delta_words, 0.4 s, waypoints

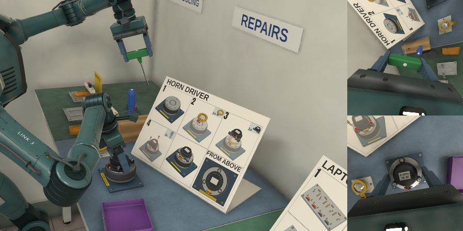R -108 637 1014, 32 94 14, 43 -1 -90, 85. L -87 370 1254, 35 94 3, -93 34 14, 75. Base. Camera 707, 4 42 91, 100 -9 0

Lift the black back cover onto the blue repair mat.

R right 1 down 1 tipaway 0 close 40 L right 0 close 10 B500500500
